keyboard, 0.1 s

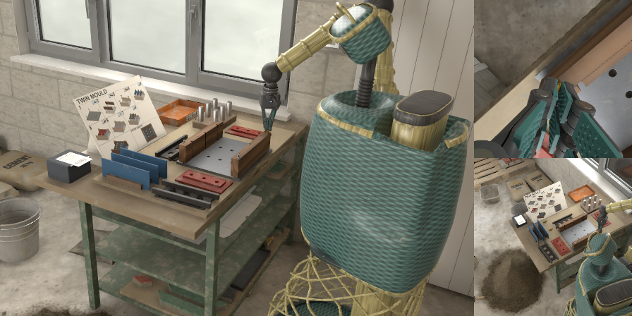R 170 767 1929, 0 100 0, -100 0 -9, 4. Base. Camera 1654, 2 43 90, 100 -5 0

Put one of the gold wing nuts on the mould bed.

> z34
